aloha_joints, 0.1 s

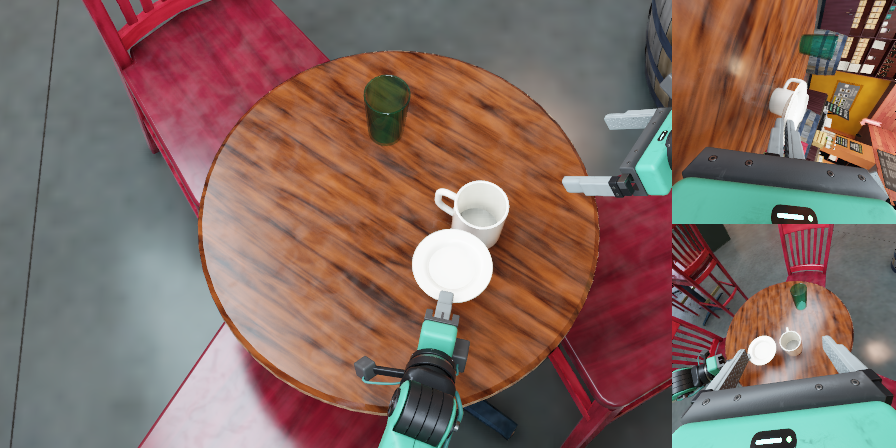R joints 14 74 26 139 78 -90 -136, 451 -390 1073, 74 11 -66, 4 -99 -11, 110. L joints 45 13 -65 108 -144 45 -77, 527 -190 833, 36 -84 -40, 16 -37 91, 4. Torso joints 517. Camera 322 286 2180, 28 -32 -90, -80 -60 -3
[0.778, 0.232, -1.140, 1.876, -2.517, 0.785, -1.344, 0.03, 0.246, 1.283, 0.446, 2.435, 1.365, -1.569, -2.378, 1.00, 0.517]

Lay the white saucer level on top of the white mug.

[0.887, 0.152, -1.149, 1.796, -2.401, 0.796, -1.388, 0.00, 0.246, 1.283, 0.447, 2.435, 1.365, -1.569, -2.379, 1.00, 0.517]
